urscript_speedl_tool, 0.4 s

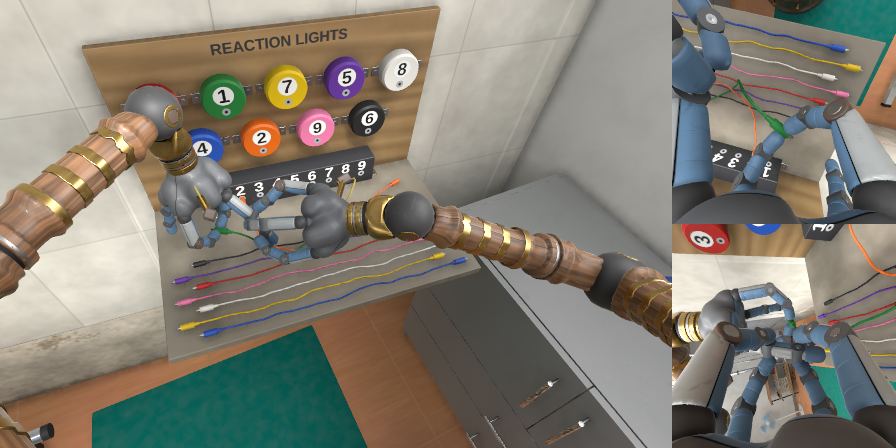R -117 601 501, -92 35 20, 9 66 -74, 40, tips 0 -29 179, 30 0 179, 0 31 179, -31 0 179. L -212 660 523, 19 98 -4, -24 1 -97, 7, tips 0 13 162, 116 0 177, 0 -13 162, -115 0 177. Base. Camera 821, 3 77 64, 100 -4 0

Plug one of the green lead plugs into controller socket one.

speedl(in_tool([0.020, 0.018, 0.139, -0.03, -0.04, -0.03]), a=5) # right
rq_move(219) # right
set_thumb([0.000, 0.004, -0.003]) # right
set_index([-0.005, 0.000, -0.003]) # right
set_middle([0.000, -0.004, -0.003]) # right
set_ring([0.004, 0.000, -0.003]) # right
speedl(in_tool([0.000, 0.000, 0.000, 0.00, 0.00, 0.00]), a=5) # left
rq_move(255) # left
set_thumb([0.000, 0.000, 0.000]) # left
set_index([0.000, 0.000, 0.000]) # left
set_middle([0.000, 0.000, 0.000]) # left
set_ring([0.000, 0.000, 0.000]) # left
set_base([0.000, 0.000, 0.000])
